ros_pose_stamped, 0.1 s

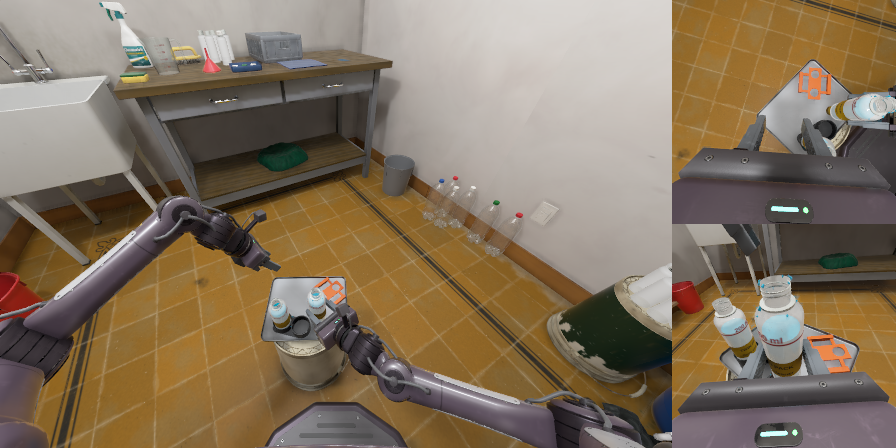R 443 56 508, 70 60 -39, 65 -76 0, 49. L 538 196 609, 29 -35 -89, -76 -64 0, 52. Base. Camera 136 1 1150, 72 0 -69, 0 -100 0
right_pose: {position: {x: 0.4427, y: 0.0561, z: 0.5080}, orientation: {x: -0.784, y: -0.286, z: -0.516, w: 0.191}}
right_gripper: {position: 0.0490}
left_pose: {position: {x: 0.5381, y: 0.1958, z: 0.6092}, orientation: {x: 0.882, y: -0.410, z: 0.209, w: 0.098}}
left_gripper: {position: 0.0516}
base: {forward: 0.0000, left: 0.0000, turn_left: 0.000}

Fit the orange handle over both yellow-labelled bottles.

right_pose: {position: {x: 0.4427, y: 0.0561, z: 0.5084}, orientation: {x: -0.784, y: -0.286, z: -0.517, w: 0.191}}
right_gripper: {position: 0.0446}
left_pose: {position: {x: 0.5380, y: 0.1959, z: 0.6093}, orientation: {x: 0.882, y: -0.410, z: 0.209, w: 0.099}}
base: {forward: 0.0001, left: -0.0001, turn_left: 0.000}
